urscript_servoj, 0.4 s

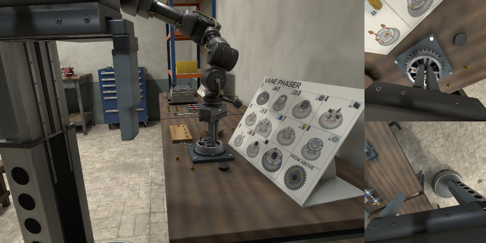R joints 121 73 -133 130 -75 -1 -131, 349 -451 296, 0 0 -100, -100 -9 0, 110. L joints 67 20 -105 91 -67 -22 -50, 448 153 64, 0 0 -100, -48 -88 0, 7. Torso joints 887. Base. Camera 493 -627 352, -19 94 -27, 98 19 -3
servoj([2.1140, 1.2726, -2.3127, 2.2698, -1.3066, -0.0178, -2.2927]) # right
rq_move(0) # right
servoj([1.1678, 0.3552, -1.8382, 1.5822, -1.1629, -0.3822, -0.8671]) # left
rq_move(239) # left
set_torso([0.887])
set_base([0.000, 0.000, 0.0000])

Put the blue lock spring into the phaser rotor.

servoj([1.1602, 0.3505, -1.8406, 1.5760, -1.1568, -0.3874, -0.8699]) # left
rq_move(243) # left
set_base([0.000, 0.000, -0.0006])
